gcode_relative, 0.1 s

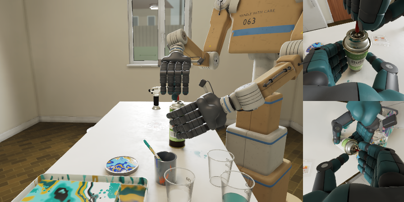R 630 -76 215, 44 39 -81, 62 52 59, 30, tips 0 -29 180, 43 27 184, 14 27 184, -14 27 184, -43 27 184. L 647 -27 104, 33 -82 -47, -93 -37 0, 59, tips 0 52 180, 43 -32 183, 14 -33 183, -14 -32 183, -43 -32 183. Camera 1227 492 365, -62 -75 -22, -77 64 -1

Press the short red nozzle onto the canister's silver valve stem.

T1 G91 G1 X-0.1 Y0.1 Z-1.1 A0.0 B0.0 C0.0 S29.7
T2 G91 G1 X0.0 Y0.0 Z0.0 A0.0 B0.0 C0.0 S43.9
